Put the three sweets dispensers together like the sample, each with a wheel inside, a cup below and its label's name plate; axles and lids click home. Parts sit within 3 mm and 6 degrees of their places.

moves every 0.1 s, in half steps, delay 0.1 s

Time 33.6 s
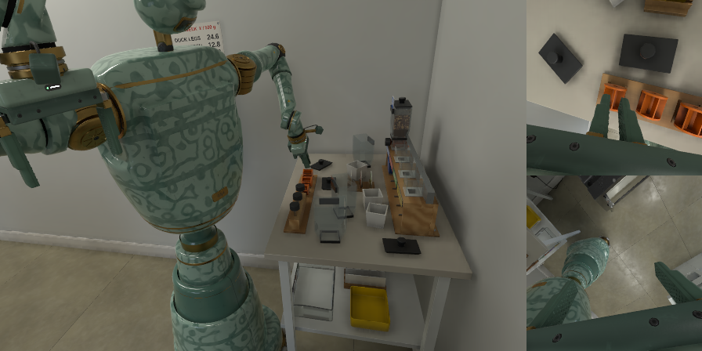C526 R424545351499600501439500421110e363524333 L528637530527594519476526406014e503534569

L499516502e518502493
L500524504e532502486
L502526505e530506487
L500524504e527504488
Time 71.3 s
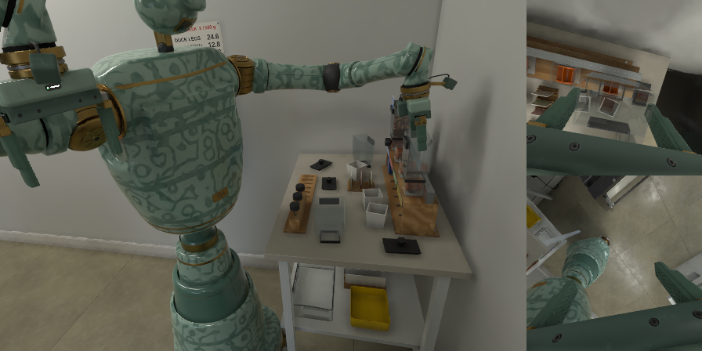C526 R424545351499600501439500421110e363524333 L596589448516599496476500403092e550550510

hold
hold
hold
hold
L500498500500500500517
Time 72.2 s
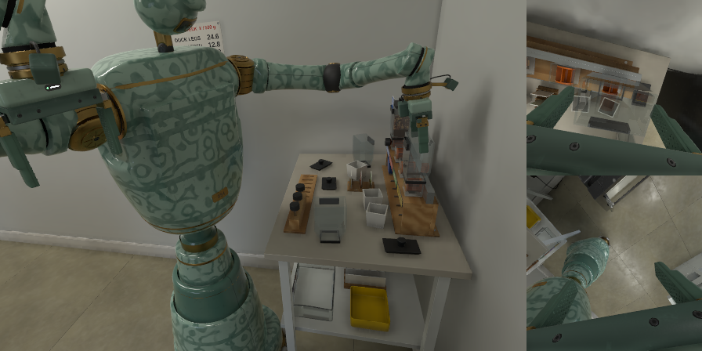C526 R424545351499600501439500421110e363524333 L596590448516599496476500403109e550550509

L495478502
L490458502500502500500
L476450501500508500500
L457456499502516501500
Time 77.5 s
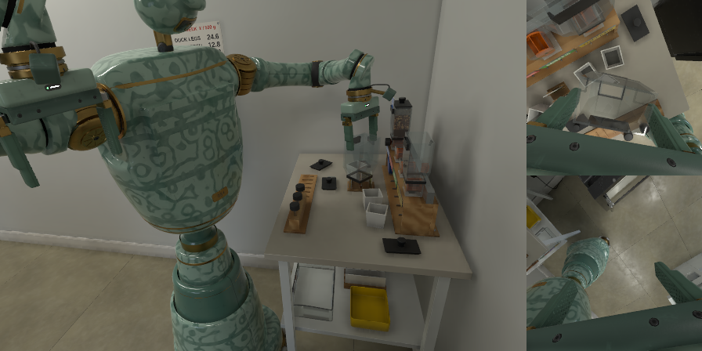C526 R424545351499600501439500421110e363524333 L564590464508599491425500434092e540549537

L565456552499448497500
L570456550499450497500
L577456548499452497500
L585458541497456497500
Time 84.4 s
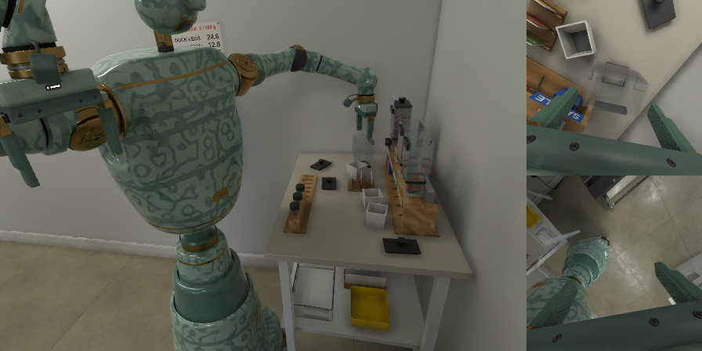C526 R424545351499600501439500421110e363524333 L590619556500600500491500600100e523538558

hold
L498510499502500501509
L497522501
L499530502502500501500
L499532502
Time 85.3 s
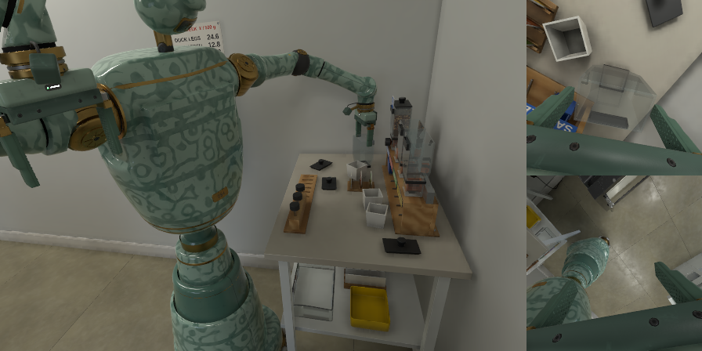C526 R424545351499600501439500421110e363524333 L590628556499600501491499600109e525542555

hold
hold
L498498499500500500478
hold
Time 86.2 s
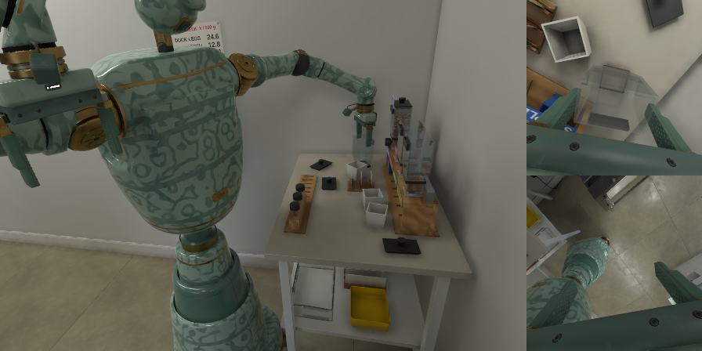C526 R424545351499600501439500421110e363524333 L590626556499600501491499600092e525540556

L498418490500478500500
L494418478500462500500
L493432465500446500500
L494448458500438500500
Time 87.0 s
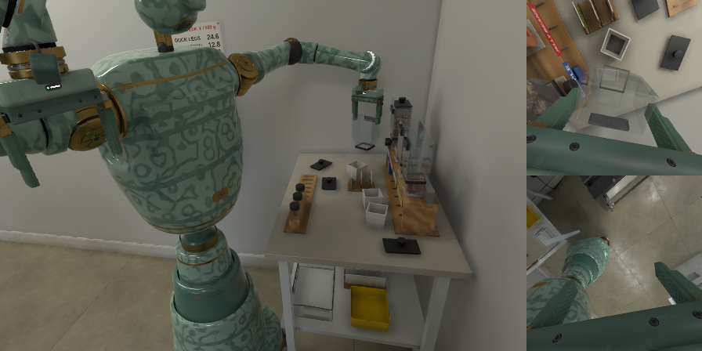C526 R424545351499600501439500421110e363524333 L588601543500600501427499568092e520531560

L493468460500430500500e503502499
L493468460500428500500
L496468459498428499500
L498470460497428501500
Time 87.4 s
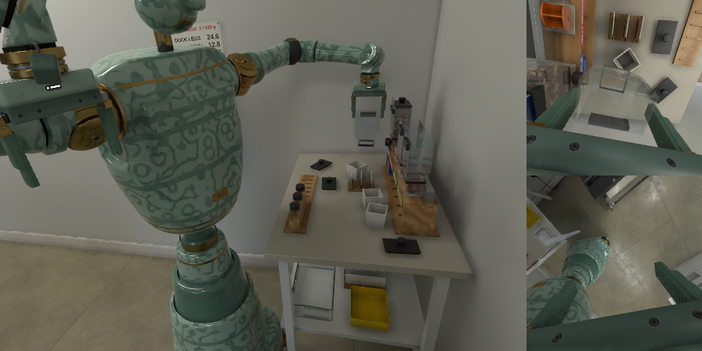C526 R424545351499600501439500421110e363524333 L587594534500600501402500521092e520531560

L499470461499428502500
L499470461500428500500
L500470459500426500500
L503470458497428501500
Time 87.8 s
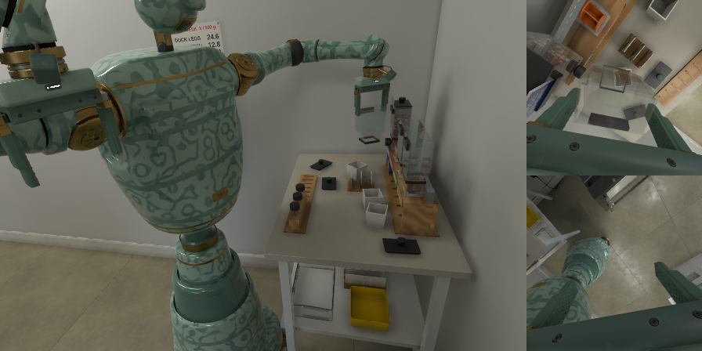C526 R424545351499600501439500421110e363524333 L587587526500600501405501468092e523533558

L508468456497430501500
L513468455500432500500
L516468452500430500500
L525470452500432500500
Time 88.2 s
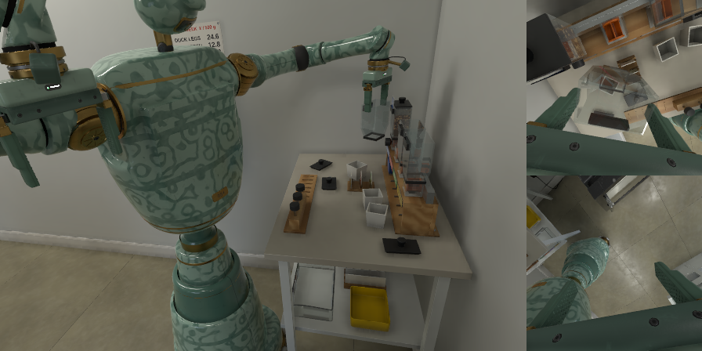C526 R424545351499600501439500421110e363524333 L589580516500600500435500424092e530541551

L540472452499434502500
L562488457500448500500
L587508465501468498500
L579530477500486500500
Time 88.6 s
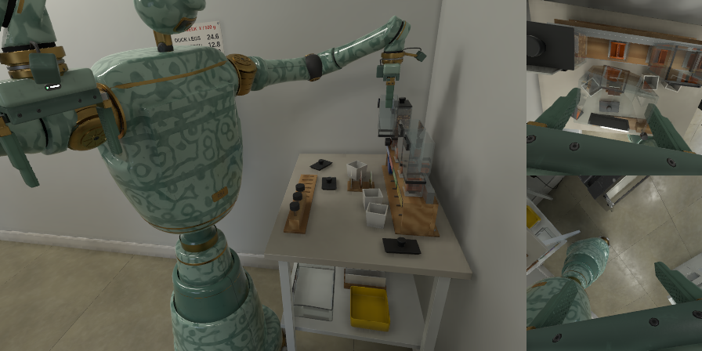C526 R424545351499600501439500421110e363524333 L600577506500600500472500404092e542547534

L547544487
L519540497501498498500
L503520503
L498504504
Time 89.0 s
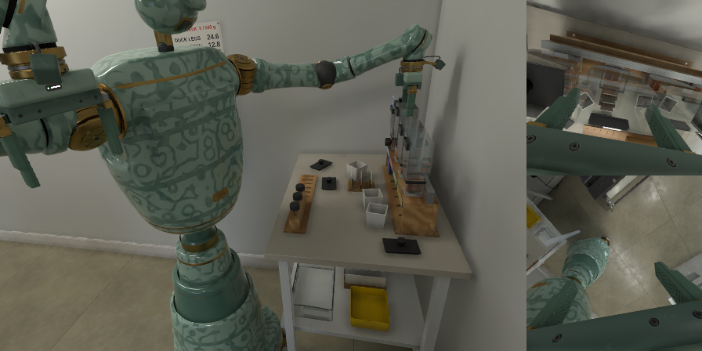C526 R424545351499600501439500421110e363524333 L610584503500600500476500403092e545551527

hold
hold
L498506499501500498500
L498514499
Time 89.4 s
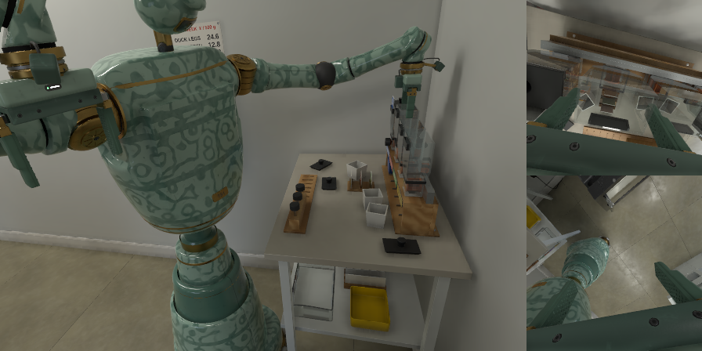C526 R424545351499600501439500421110e363524333 L609585503500600500476500403092e544551527

L498516499503500499500
L500512500
L504508502
L503504503
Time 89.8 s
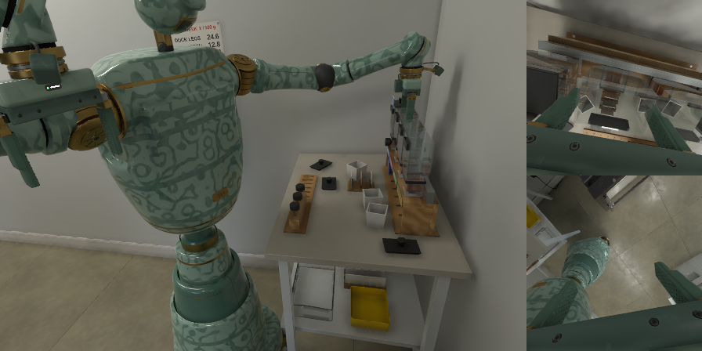C526 R424545351499600501439500421110e363524333 L610588503501600501476501403092e544553527

L496504498
L492504494
L498504495
L504506500
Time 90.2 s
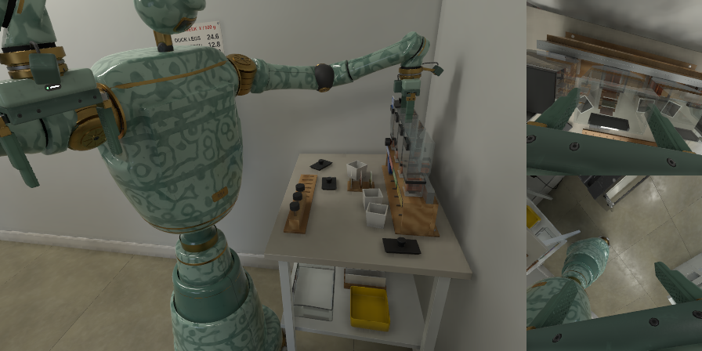C526 R424545351499600501439500421110e363524333 L609588503501600501476501403092e544553528

L502506505
L496506509
L497508507
L501510503
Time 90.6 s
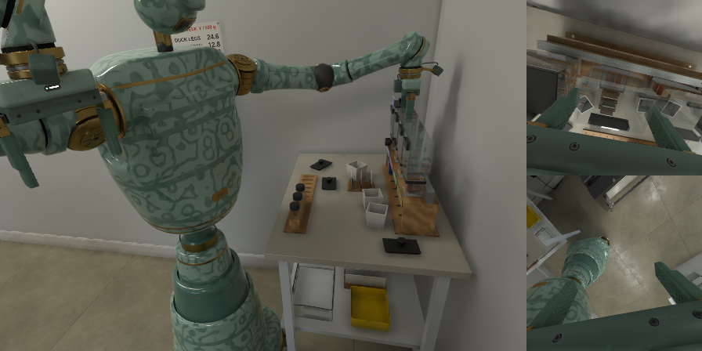C526 R424545351499600501439500421110e363524333 L609588503502600500476501403092e544553528

L501512498
hold
hold
hold
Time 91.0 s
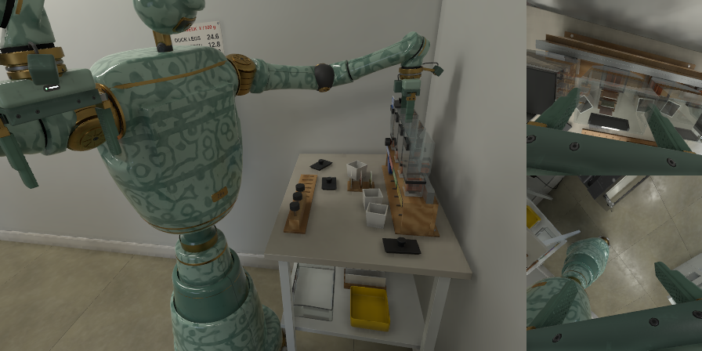C526 R423545351499600501439500421110e363524333 L609588503501600500476500403092e544553528

L501500503
L500490500
L501488498
hold
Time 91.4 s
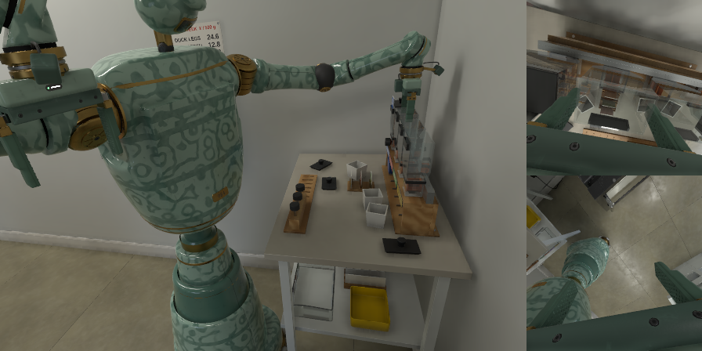C526 R424545351499600501439500421110e363524333 L610587503501600502476502403092e544552527

L497502501
L499510502
L503508503
L504504502
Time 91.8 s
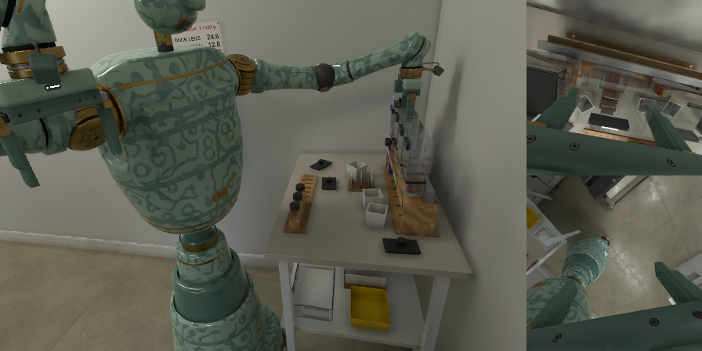C526 R424545351499600501439500421110e363524333 L610588503501600502476502403092e544553527

L497500497
L490498493
L494500493
L503500497
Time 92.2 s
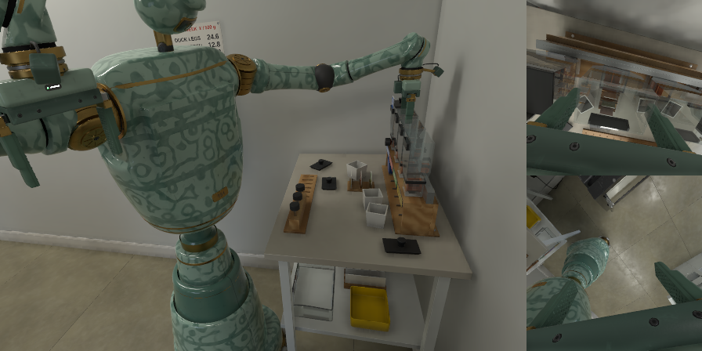C526 R424545351499600501439500421110e363524333 L609589502501600502476502403092e544553528

L502500505
L495500511
L497502507
L501502498
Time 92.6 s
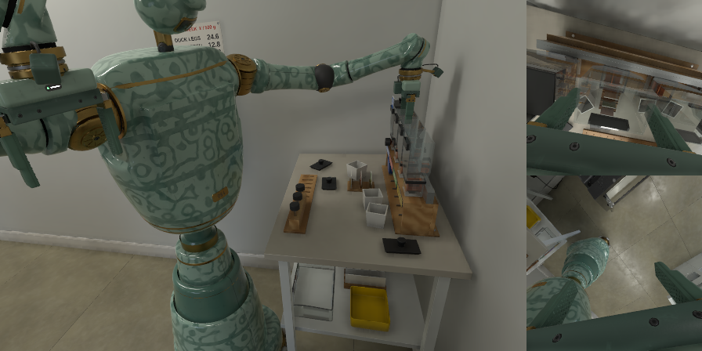C526 R424545351499600501439500421110e363524333 L609589504501600501476501403092e544553528

hold
hold
hold
hold
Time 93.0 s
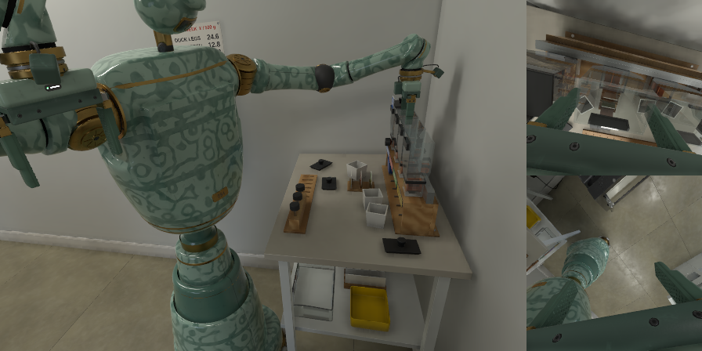C526 R424545351499600501439500421110e363524333 L609589503501600502476502403092e544553528

hold
L500500500500500500510
L500500500500500500508
hold
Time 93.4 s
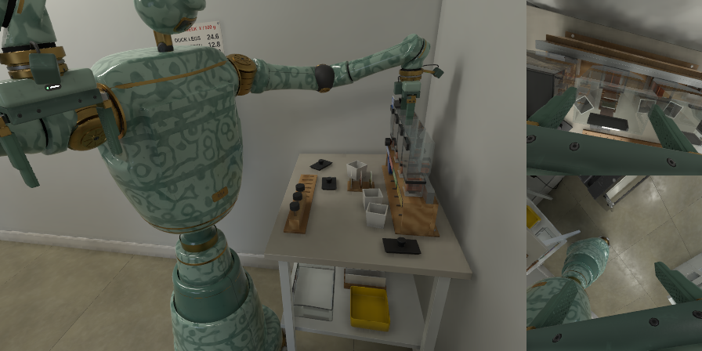C526 R424545351499600501439500421110e363524333 L609589503501600502476502403100e544553527

hold
L499496502
L500478500
L496458500
L481454505
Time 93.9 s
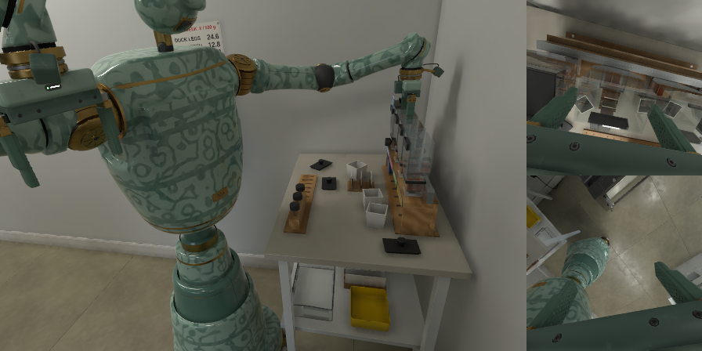C526 R424545351499600501439500421110e363524333 L609586503501600501476502403100e544551527

L465462511499500497500
L439502520497498492500
L417544526496496489500
L411564525497498488500
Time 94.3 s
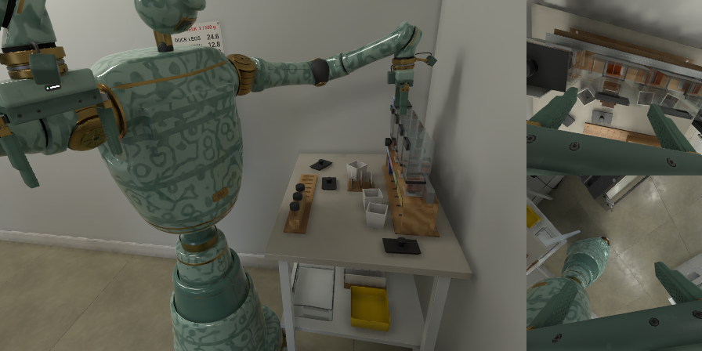C526 R424545351499600501439500421110e363524333 L599584506505600501477502403100e535548545

L415566520497500486500
L419570517496500485500
L419572517494498484500
L419574522494498482500e446424525
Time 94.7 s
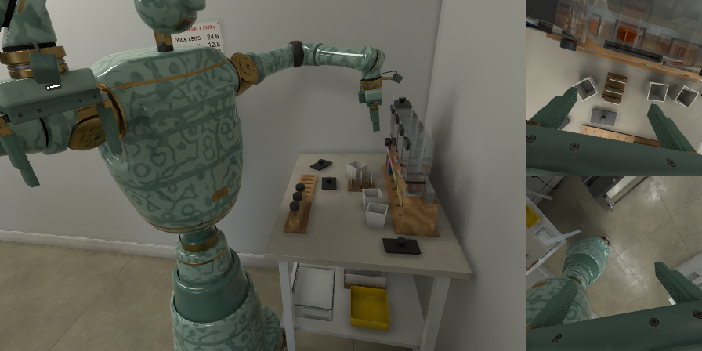C526 R424545351499600501439500421110e363524333 L581598510516599499478502402100e519525559

L418574524494498482500
L419574522494498482500
L420574520496498483500
L420576520496498485500
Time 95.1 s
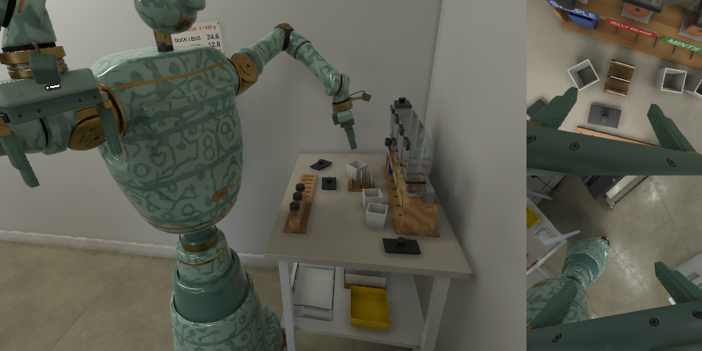C526 R424545351499600501439500421110e363524333 L564615515530595496480502402100e512517562

L420578520496500485500
L429580518497500488500
L442582514498500488500
L464570508499500493500
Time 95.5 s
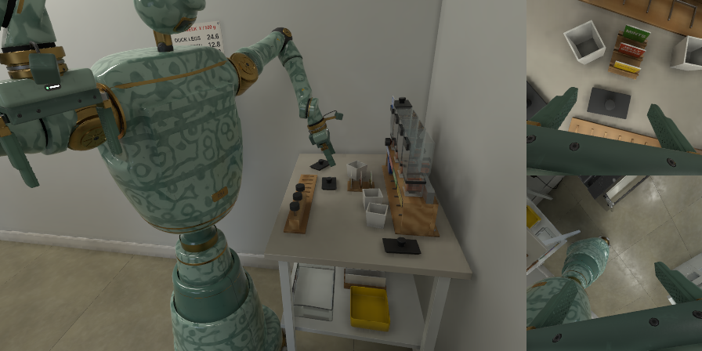C526 R424545351499600501439500421110e363524333 L547632519539592493481500402100e512526564

R500500500 L486552503500500496500
L497530501
hold
hold
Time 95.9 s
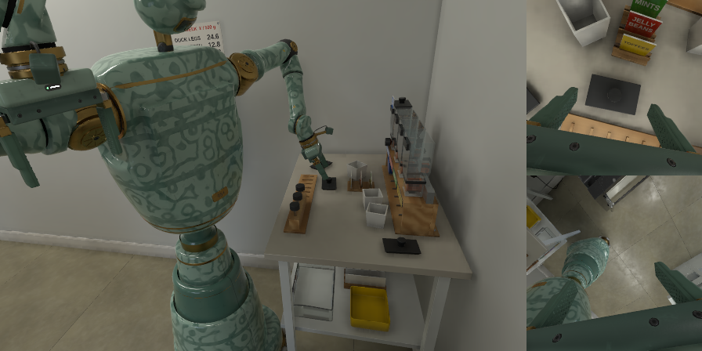C526 R424545351499600501439500421110e363524333 L544642519542590492481500402100e515532563

hold
L503510499500500500460
L506522496500500500460
L511530494500500500460
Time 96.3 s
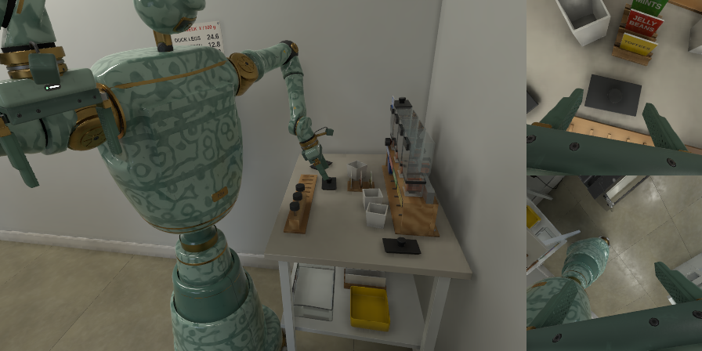C526 R424545351499600501439500421110e363524333 L545644519542591492481500402059e516534562

L515532496500502500483
L512528497
L509520499
L504510500
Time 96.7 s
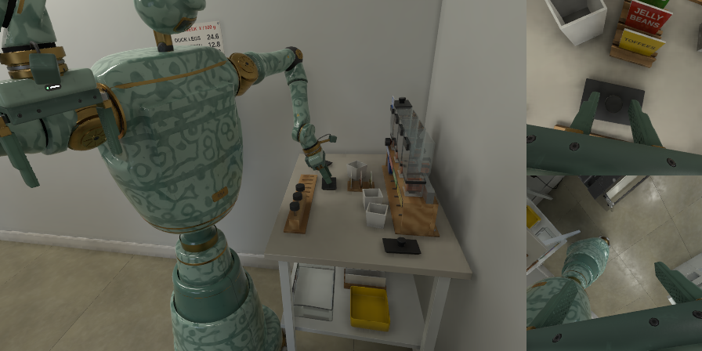C526 R424545351499600501439500421110e363524333 L547650518542591492480500402042e520539560

hold
L500500500
hold
L500500500500500500460
L500500500500500500460
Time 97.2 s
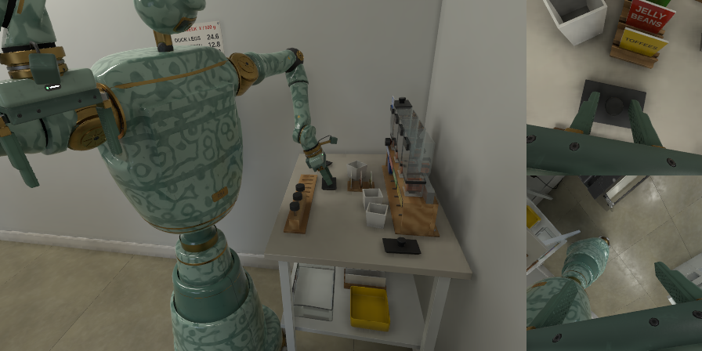C526 R424545351499600501439500421110e363524333 L548651518542591492480500402034e520539560

L500498500500500500466
hold
L500496500
L500476500
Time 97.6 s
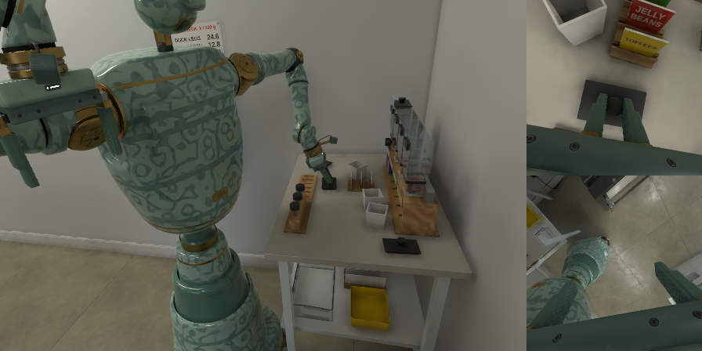C526 R424545351499600501439500421110e363524333 L548650518542591492480500402022e520539560

L500448500
L507416494
L518394484e453436523
L533390468
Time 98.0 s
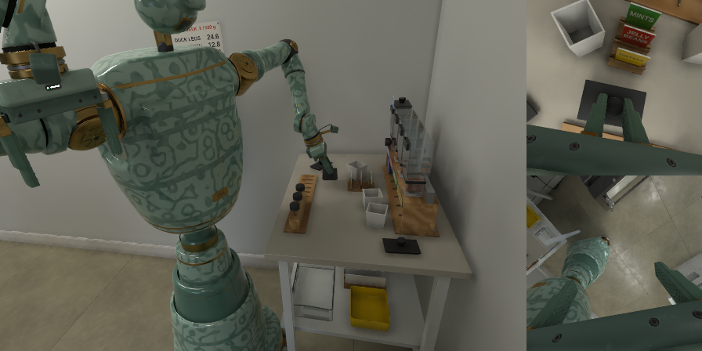C526 R424545351499600501439500421110e363524333 L550634517542591492481500402022e513528564

L549394456500502500500
L559400449
L563404444500502500500
L564404442
